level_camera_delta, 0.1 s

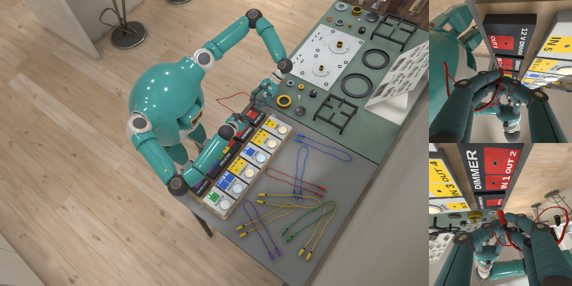R -48 1352 866, 28 65 71, -88 -13 46, 0, tips 0 -7 144, 12 15 147, -12 2 145. L 24 1360 948, -64 64 -43, 66 16 -74, 3, tips 0 10 145, 12 -9 146, -12 -11 147. Base. Camera 1475, -12 87 48, 99 13 0

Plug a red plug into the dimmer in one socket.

R502529503500500500500t500508496i500488495m500496498 L498525498500500500497t500485493i500510496m500515494 B500500500
